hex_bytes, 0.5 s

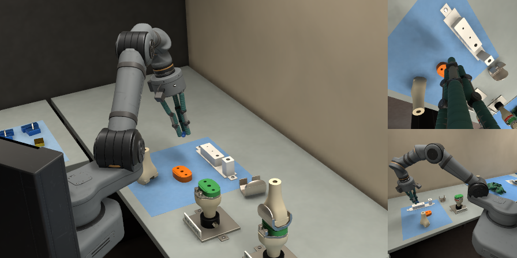R -84 960 1805, 22 97 -8, 88 -17 45, 15. Base. Camera 1081, -3 47 88, 100 5 0

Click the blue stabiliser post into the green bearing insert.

53A7917465E4673BABEF4800800800
